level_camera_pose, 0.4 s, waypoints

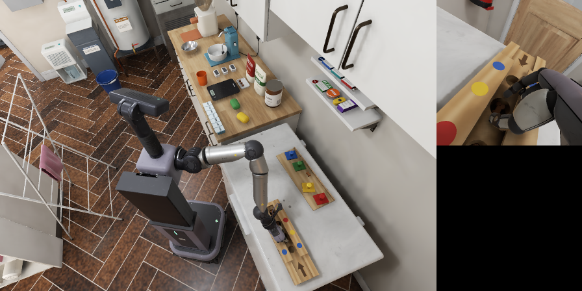R 178 1224 291, 41 91 11, 32 -2 -95, 19, tips 13 18 104, 13 61 105, 6 38 53, -9 36 47. Base. Camera 1267, -10 82 57, 99 12 0
R545806323541591511532498405019t500500500i500500500m500500500r500500500 B500500500

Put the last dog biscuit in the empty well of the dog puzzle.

R547797327541591511532497405018t500501500i500499500m500499503r500499502
